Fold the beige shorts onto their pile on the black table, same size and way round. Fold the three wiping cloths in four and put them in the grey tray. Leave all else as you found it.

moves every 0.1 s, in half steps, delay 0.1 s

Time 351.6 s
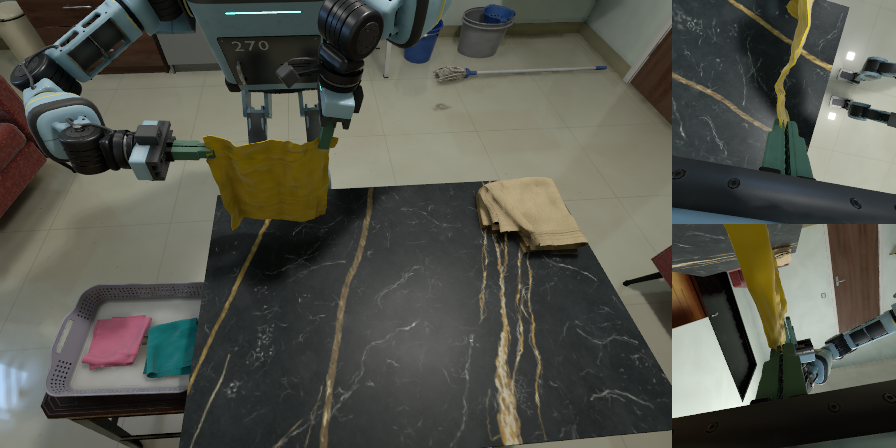C554 R448613377599510509491500600002e343613430 L498611381480598498491500600002e563552436

R496500499500500498500 L504500501
R496500499 L504500500
R494502499 L506500499
R494500499500502498500 L506498499
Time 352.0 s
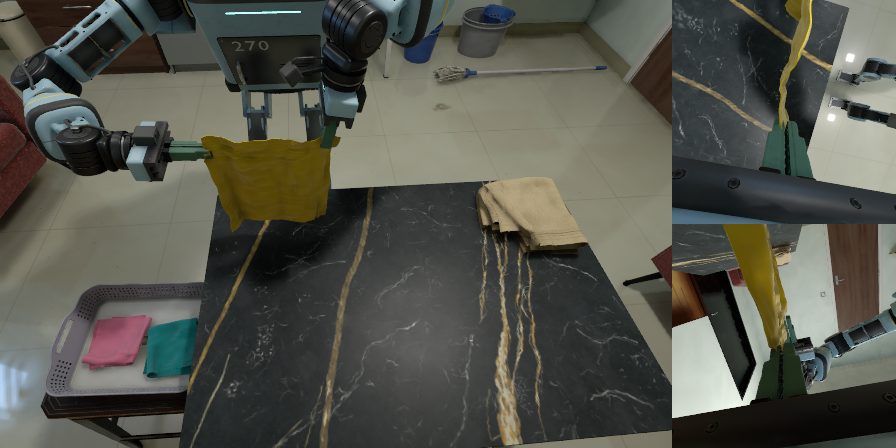C554 R447614376599509509491501600002e343613431 L499611381480598498491500600002e564553437

R494500499 L506498501
R494500501502500498500 L504498501
L504500501
R496502499 L504500500
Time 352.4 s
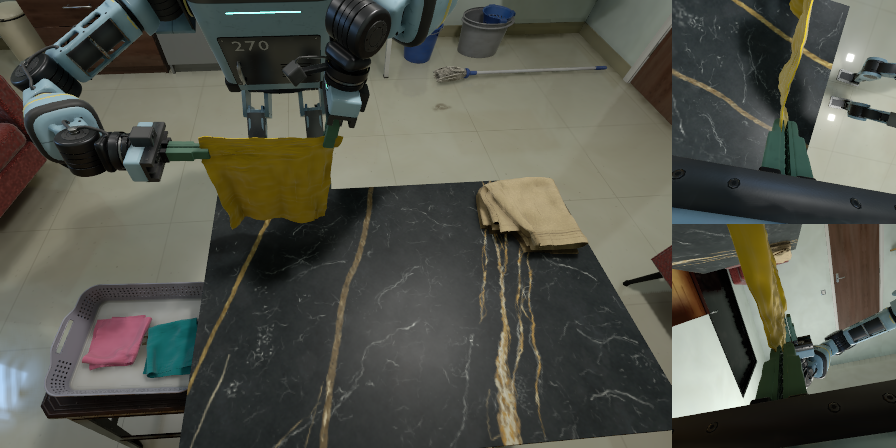C554 R446614376599507508492500600002e342614432 L500611381480598498491500600002e565553437

hold
R498500500
R500500500 L500500500
hold
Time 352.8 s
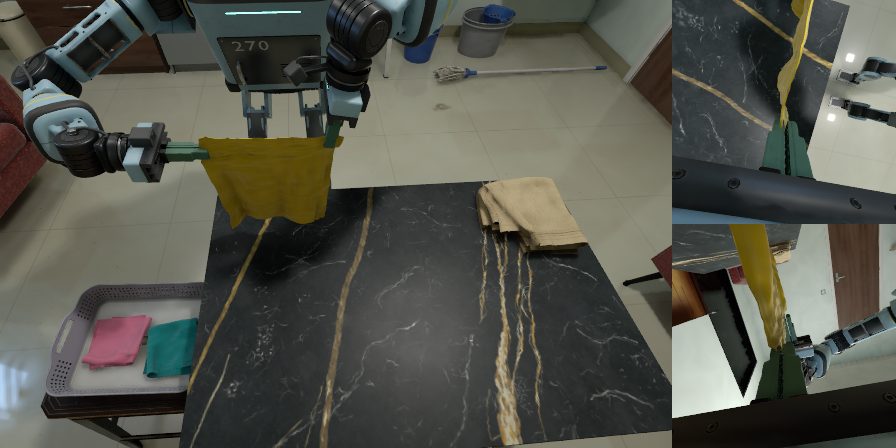C554 R445614376599507508492500600002e342614432 L500611381480598498491500600002e565553437

hold
hold
hold
hold
hold
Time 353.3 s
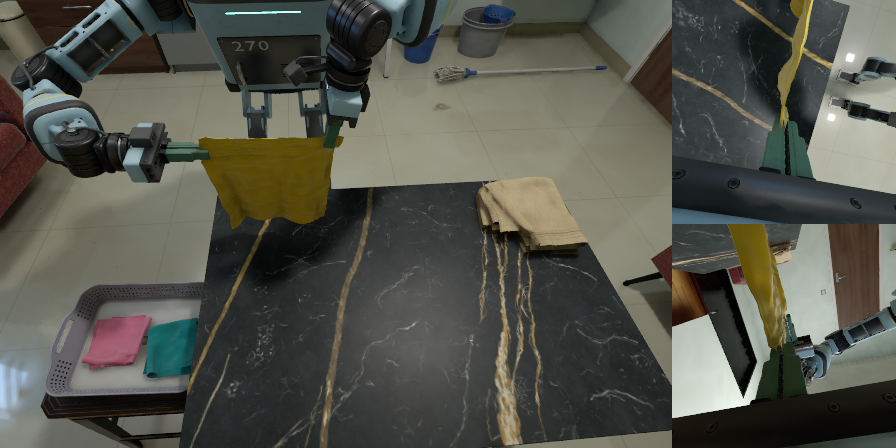C554 R445614376599507508492500600002e342614431 L500611381480598498491500600002e565553437

hold
R497500508 L499500508
R494500519498500500500 L496500517
R490500533 L490500533498500500500
R488500546 L486500546
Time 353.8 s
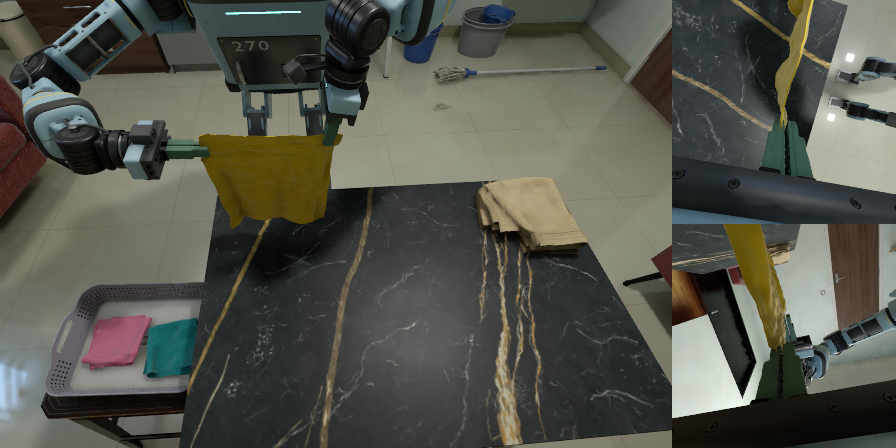C554 R444614380599508508492501600002e340613434 L499611385480598498491501600002e566552439

R485502556498500498500 L483500557496502500500
R485504560 L483502561
R487506560498500500500 L483504561498500500500e522506513
R487506558496500500500 L485506556498500500500e519510510
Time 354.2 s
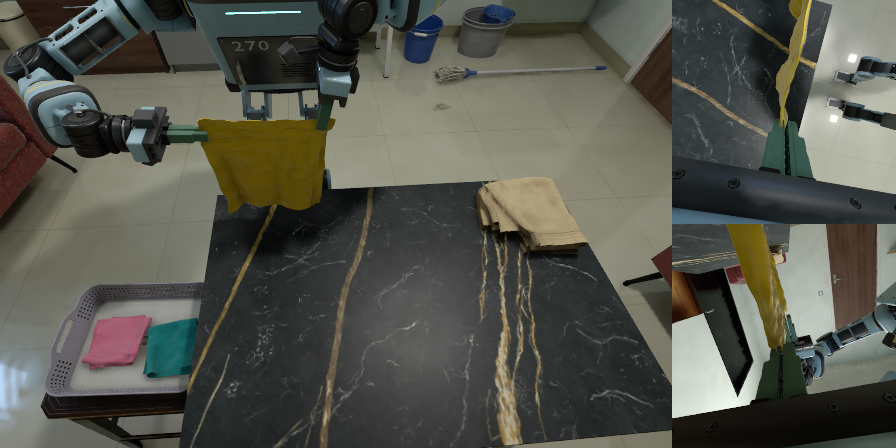C554 R441614393599507508492502600002e332613443 L495611397480598495491503600002e571551442

R489506554 L486508552498500500500e517510508
R490508550 L488506548496500500500e517514506
R491508545498498500500 L490508546
R495510541496500499500 L493510541498502500500
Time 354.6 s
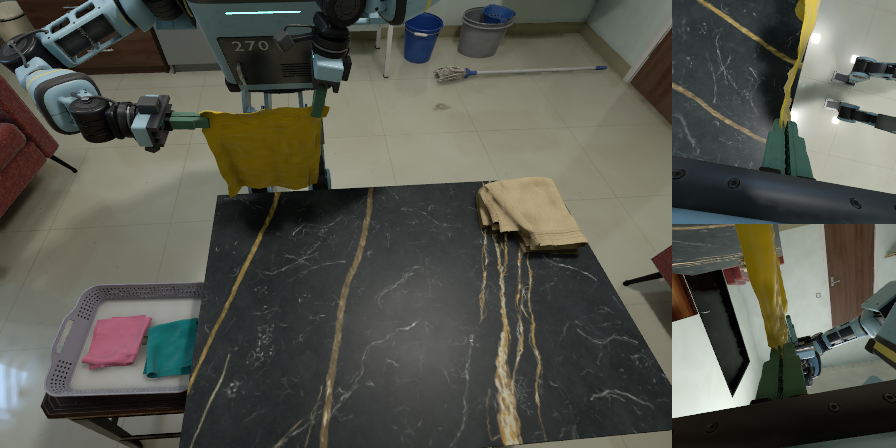C554 R439616403599507508492504600002e327611450 L493613408480598492491506599002e574553444

R496512537 L494512537496502500500
R496516535498500500500 L496514535
R496524533 L496522533498500500500
R498532531 L496530531498500500500
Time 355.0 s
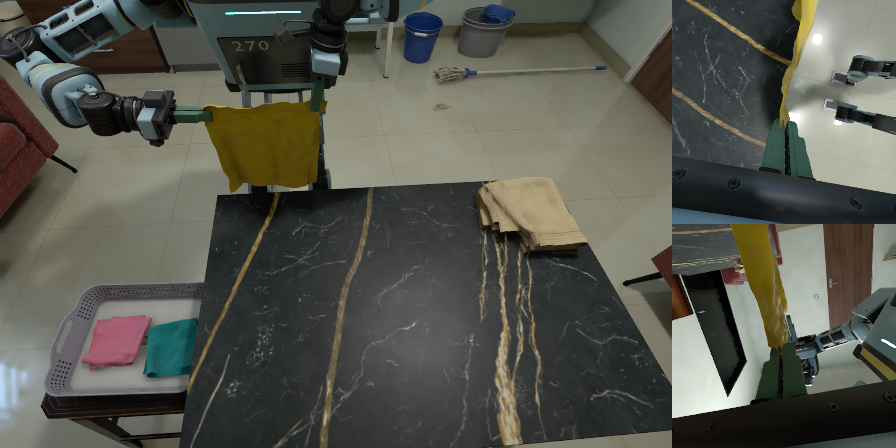C554 R438619411599507508492506599002e324611456 L492616416479597490492508599002e576554446

R499536524498500500500 L497536527496500499500
R498538516 L498538518
R499540506502500500500 L501540508500500500500e497510492
R500542498506500501500 L502542498502500502500e495512491
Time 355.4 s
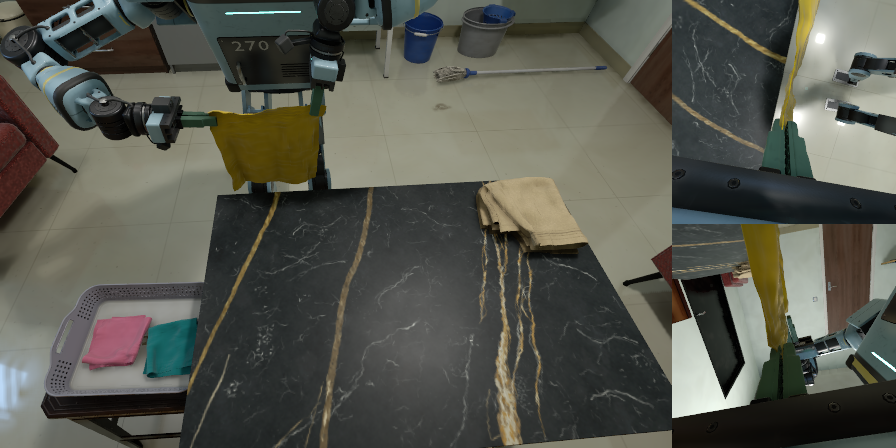C554 R438627415599507508492507599002e323613458 L491624420480597489492510599002e576555444

R501542492508500501500 L501542492504500501500
R500538486508500501500 L500538486504500500500
R502528480508500501500 L502528482504500500500
R503518475508500501500 L503520475506500501500
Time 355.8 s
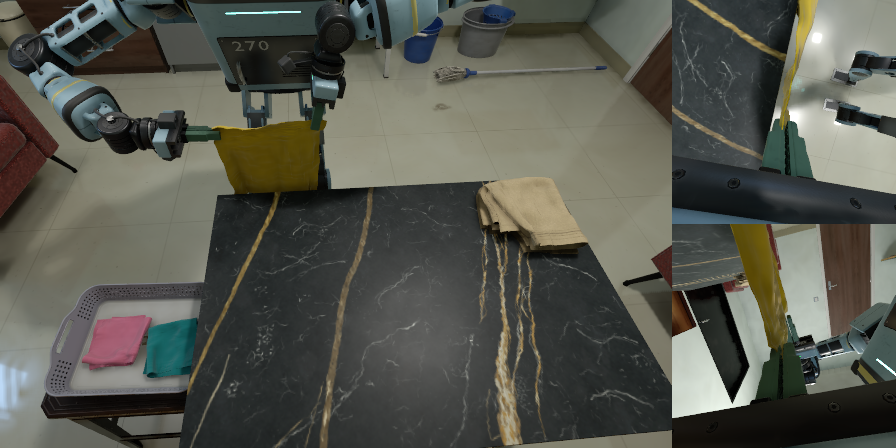C554 R438635412599507508492500600002e325617457 L491632417480598492492507599002e575559441

R502512469508500501500 L504512469506500501500
R504510463508500501500 L503510461506500499500
R503508459508500501500 L503508457506500499500
R503506459506502499500 L503508457504500501500
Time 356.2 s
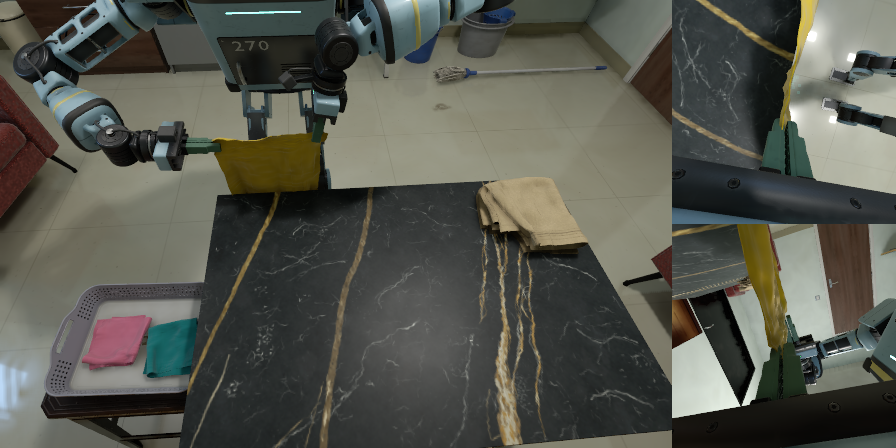C554 R439638405599507509491494599002e329620452 L492635409479598496492502600002e573563439

R503504475504502500500 L503504473502500502500
hold
R500500500
hold
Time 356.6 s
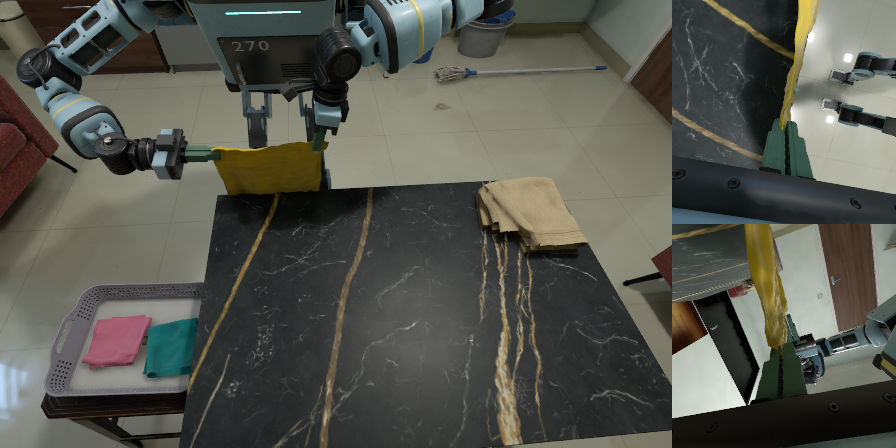C554 R439638402599507508492493599002e330620450 L492635406479598497492501600002e573564438

hold
R500504484504500500500 L502506484502500500500
R502508469506500501500 L504510467504500500500
R503512461508498501500 L503512459504500500500e486510486
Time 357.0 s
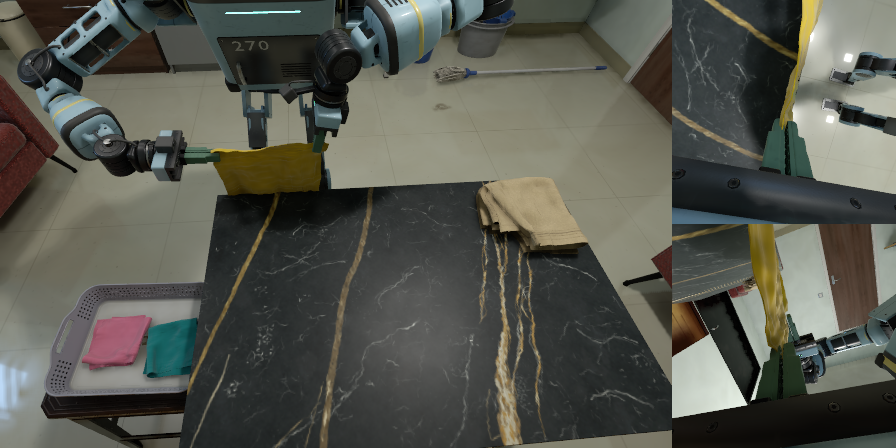C554 R439639399599507509492490599002e332621448 L493636402479598499492500600002e572565436

R503512461508500501500 L503512461504500500500e486504488
R504512463508500501500 L504512463
R504510463506500501500 L504512463502500500500
R503512461508502501500 L503514461504500501500
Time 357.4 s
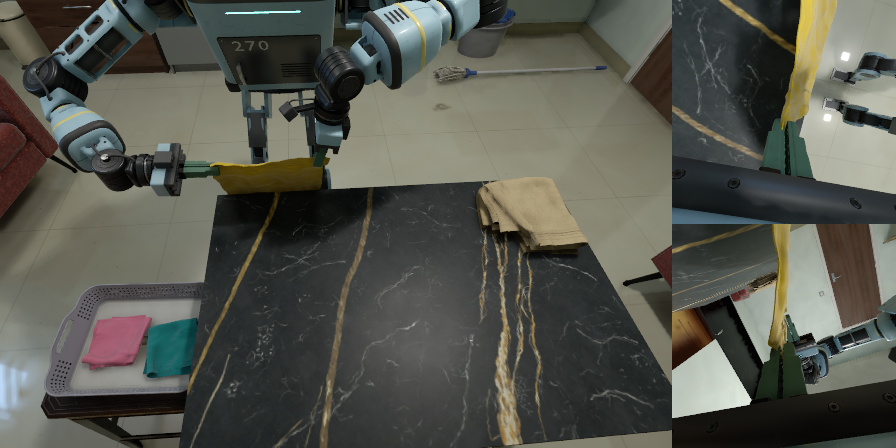C554 R440642391599507510492485598002e337623443 L493639394479598501492497600002e569567433

R502512464508502499500 L503514461
R504512463508500499500 L503512461502500500500
R504512463508500501500 L504512463502500500500
R503514461508500501500 L503514461502500500500
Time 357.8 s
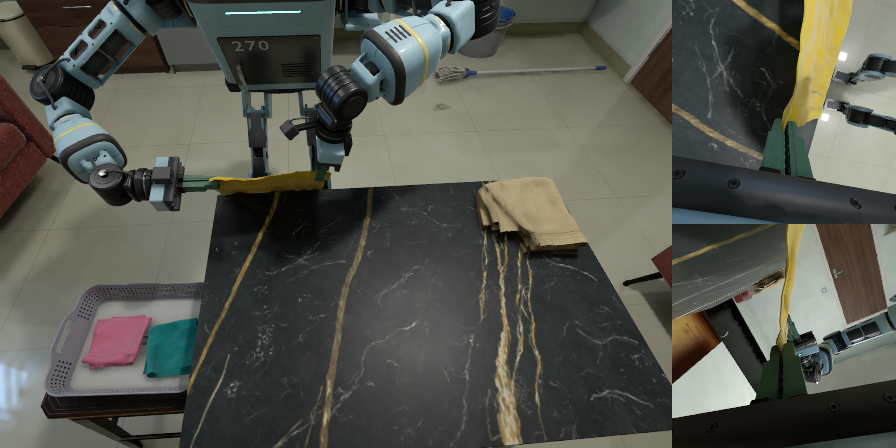C554 R441644383599507510492479597002e342625438 L494642386478598504492495600002e565571430

R503514461506500501500 L506514463502500500500
R504514463506500501500 L504514463502500500500
R502514464508500501500 L503514461502498500500
R504514463508502501500 L503514461502498500500
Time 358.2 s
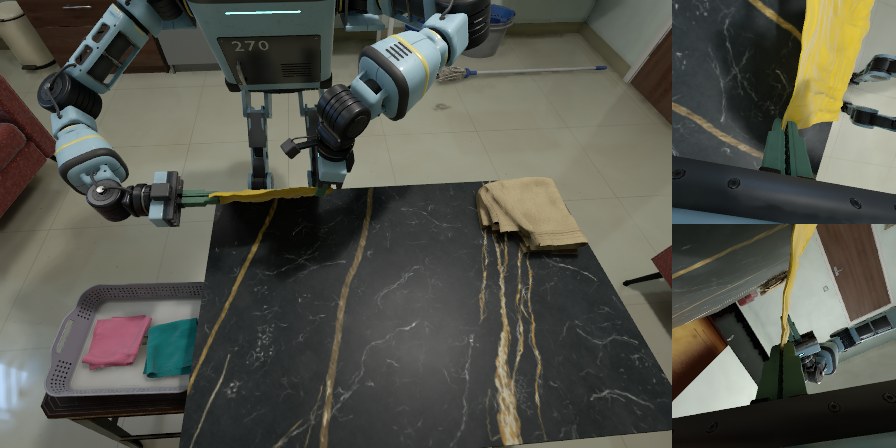C554 R441647374599507510492474596002e348626433 L495645378479598505492493599002e561575427

R503512461506502499500 L503514461502500502500
R503512461506500499500 L504512463
R503512461 L504512463502500500500
R504512463 L503512461
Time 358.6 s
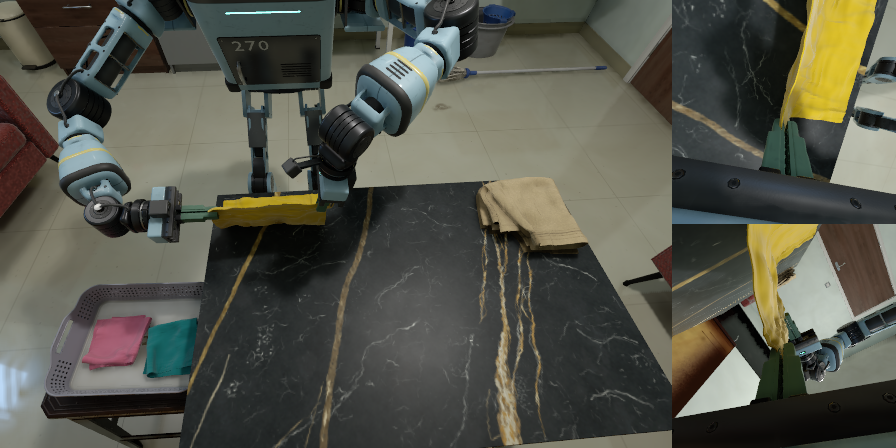C554 R442650366599506511492470595002e356627428 L496647370478597507492491599002e556579424

R503512461 L503512459
R503512461 L503510461
R505512461 L503510461
R504510463 L504510465
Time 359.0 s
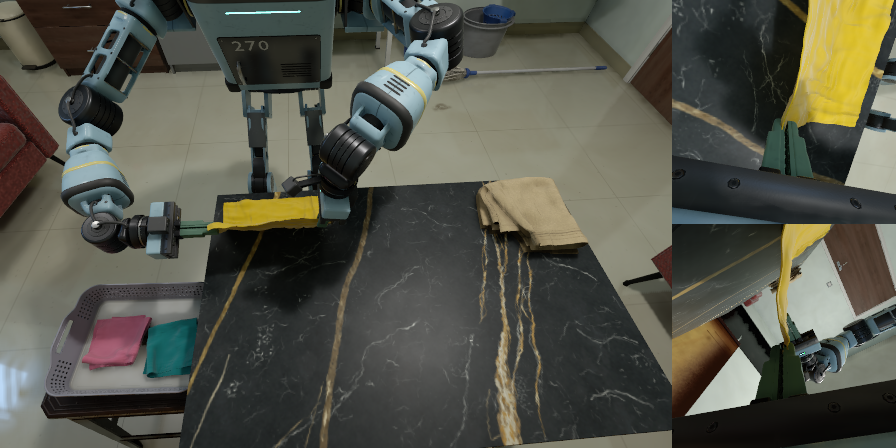C554 R443653358599506510492470595002e365627422 L496650361478597507492491599002e550582421

R502508469 L502508469
R502506480 L501506478
R503504488 L503504488
R501502494
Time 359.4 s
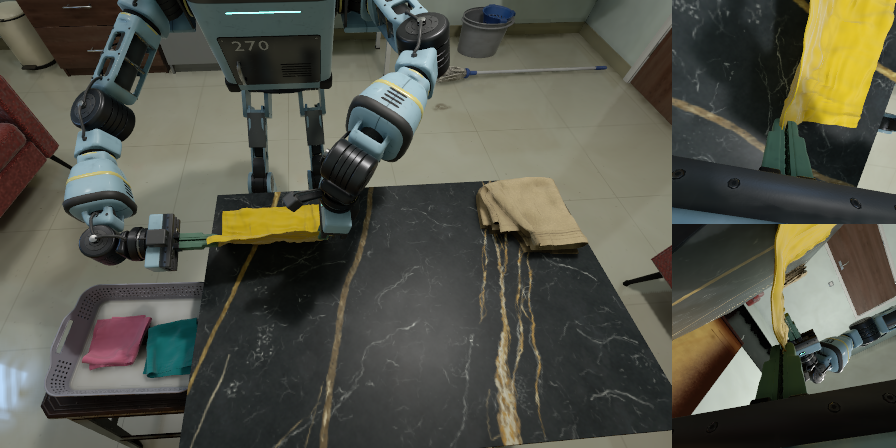C554 R443654353599507510492470595002e373626419 L497651356478597507492491599002e545585419

L500500498
hold
hold
hold
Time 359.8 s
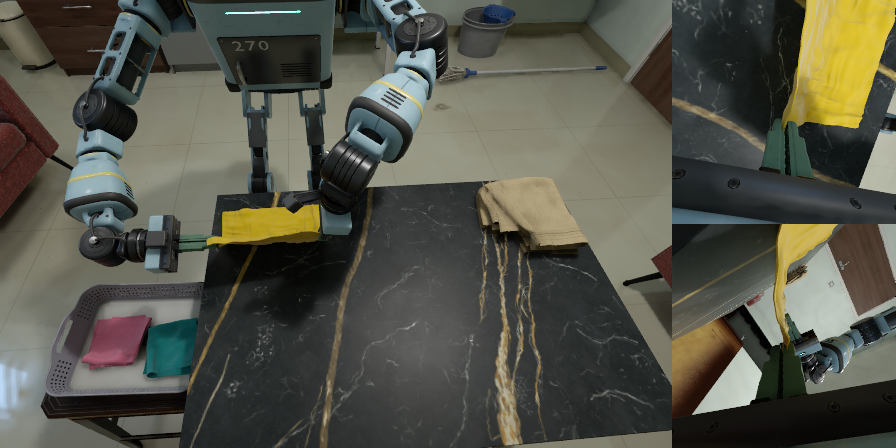C554 R443654353599507510492470595002e373626419 L497651356478597507492491599002e545585419

hold
R500500500498500500500 L500500502498500500500
R498500500494500499500 L500500502496500499500
R498500502488500499500 L499500504492500499500e515484504
R498502502484500500500 L497500506490500499500
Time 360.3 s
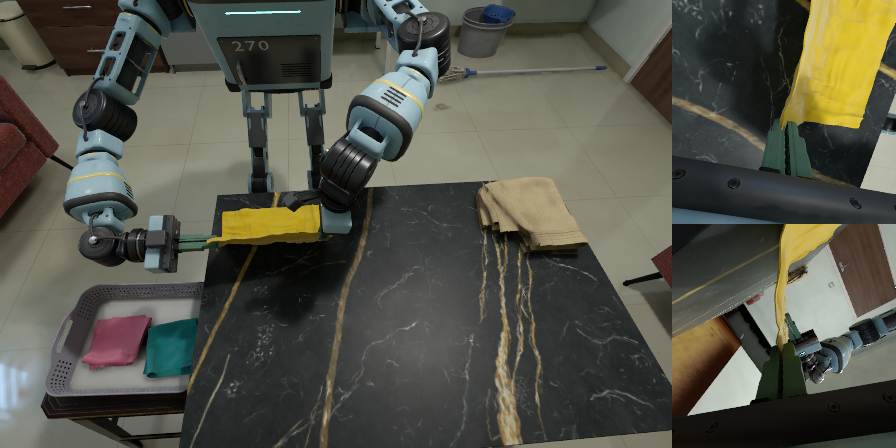C554 R443654353599507510492475596002e373626419 L496651356479598504492495600002e547583420

R497502504478500499500 L497500508488500497500
R497500506474500499500 L497500510486500498500
R495502509474500499500 L496502513484500498500
R495502509474500499500 L496500513484500500500
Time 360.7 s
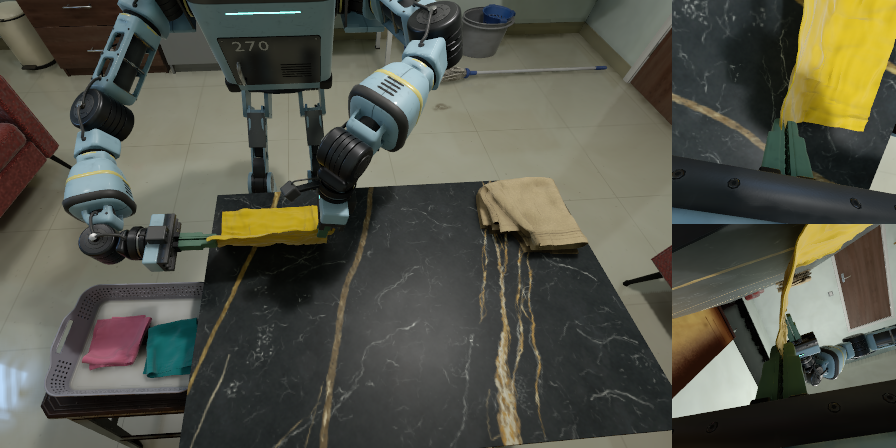C554 R442654354599508509491492599002e370627420 L496652358480598493492505600002e552580422

R495502509474502499500 L494500515484500500500
R497502508474502499500 L494502517484500498500
R495504511472500499500 L494502517484500498500
R493504511472500499500 L494504517484500498500
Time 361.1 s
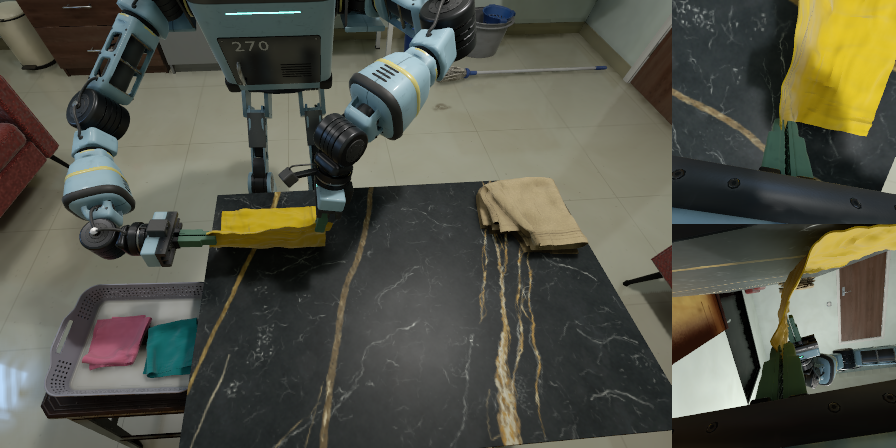C554 R442655356599509507492513599002e366629423 L494652362481596481492517598002e557576424

R496508513474498499500 L494506519484500498500
R494510515474498499500 L493510521484500500500
R494510517472500499500 L493512523484500500500
R494512519472500501500 L495514523484500498500
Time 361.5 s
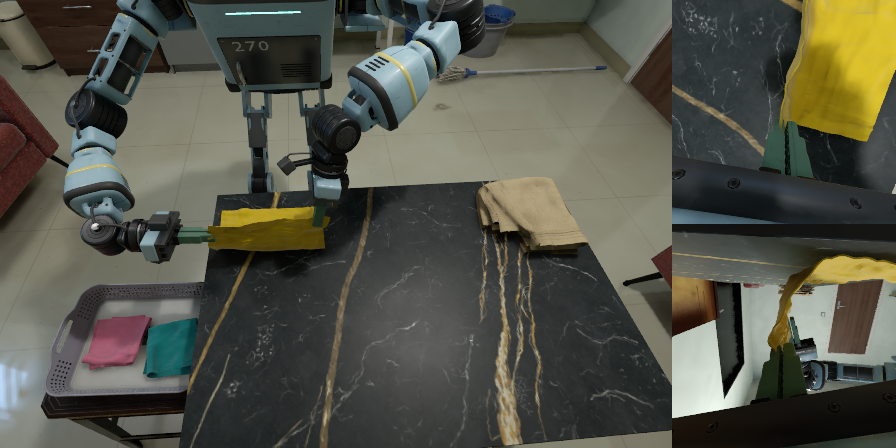C554 R440657359599510506491532594002e362631426 L493654366482593470492529595002e560574427

R494514519474500501500 L493516525484500498500e505486505
R492514519474500501500 L493516525484500498500
R494514519476500499500 L493516523484500500500
R494514517478500501500 L495516523486500500500
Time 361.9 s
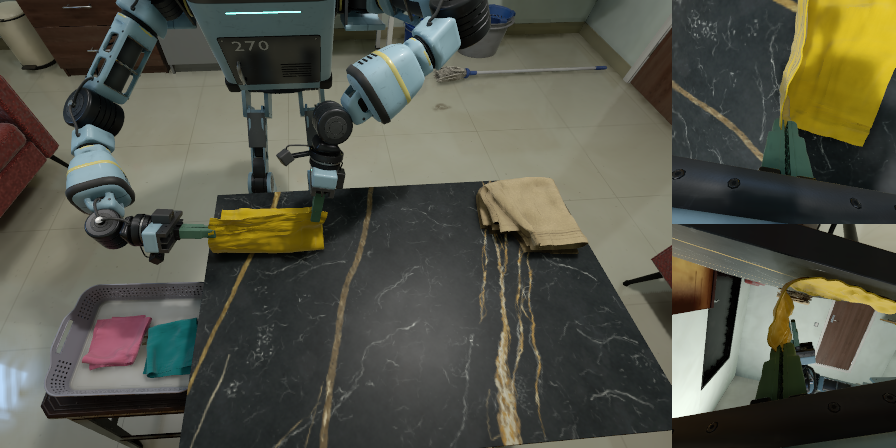C554 R439660363599511505490550586002e358633430 L492657372483589458492541591002e561572427

R496514517480498500500 L495516523488500499500
R496514517480498500500 L496516521488500499500
R496516519480498500500 L496520521490500499500
R496516519480500500500 L496520521490500497500
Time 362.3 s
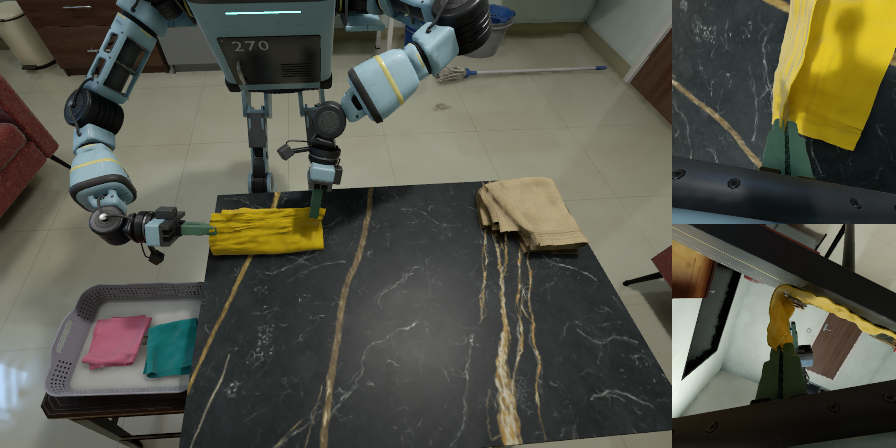C554 R438663367599512504489562577002e356635434 L491661376483585451492549587002e563576428

R496514517480500500500 L495518521488500497500
R494516519480498500500 L495518523488500499500
R494514519480498500500 L497518523490500499500
R496514519482498500500 L497518523490500499500
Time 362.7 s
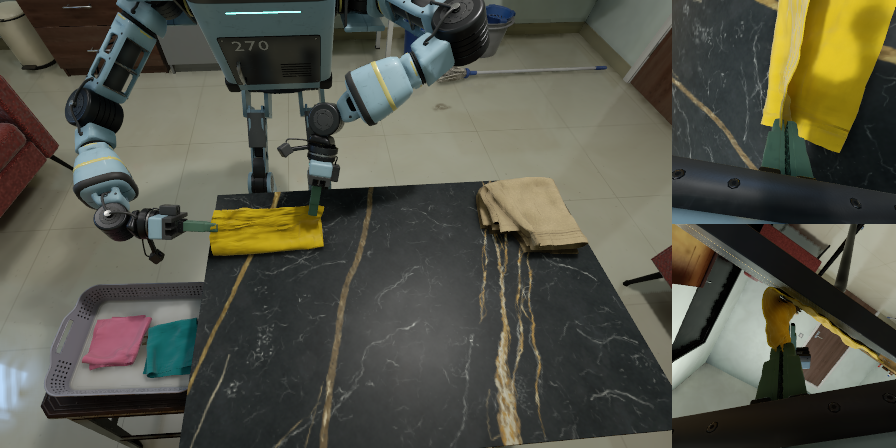C554 R437666371599513504488573567002e353637437 L490665381484581444493556583002e564582427

R496514519482500500500e488502514 L497520523e498520496
R496516519484500500500 L497520523496500499500
R496514519484498502500 L497520523496500499500
R498514518486498502500 L497520523496500500500
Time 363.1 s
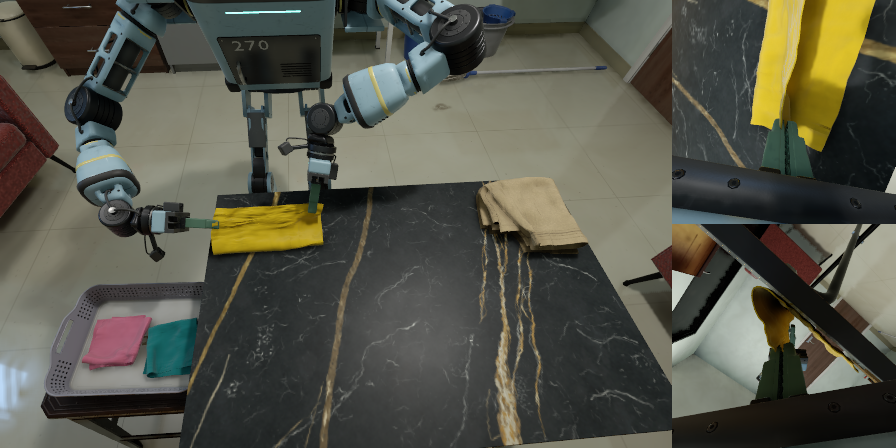C554 R436669375599514503487581557002e351638440 L489669386484579440493559580002e564586427

R498514518486500500500 L496518521496500500500
R498512516488500499500 L496514519496500500500
R497508510492498499500 L497510512
R499504504494498501500 L501506508498500498500
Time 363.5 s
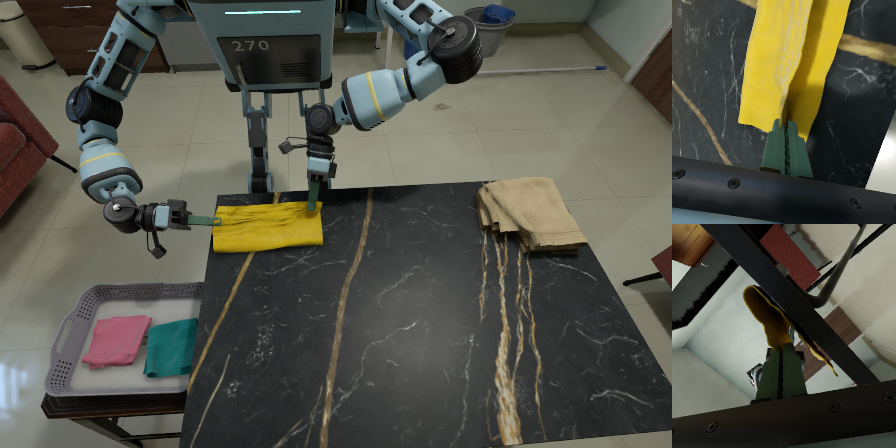C554 R436672379599514502487585550002e350640443 L488672390484577438493561579002e564590427

R500502502498500500500 L500504504
R500500502
hold
hold
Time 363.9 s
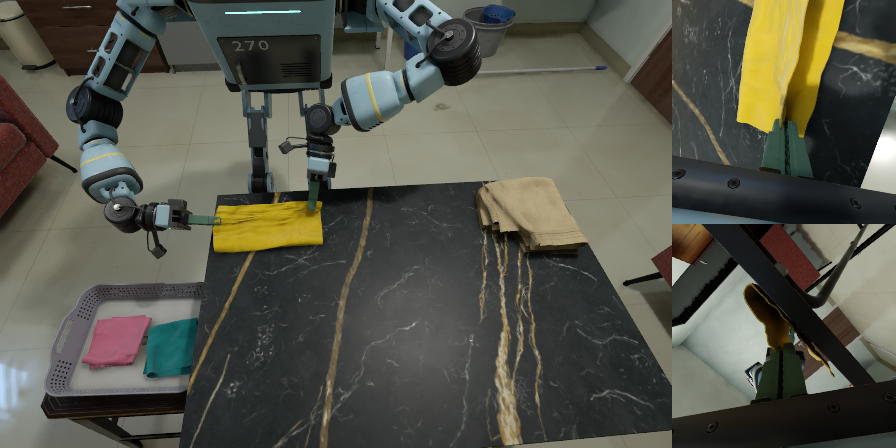C554 R436672379599514502487586550002e350640444 L488673390485577438494562578002e563591427

hold
R500500502500500500510
R500498502500500500508
R499498504
R499496506498500500506
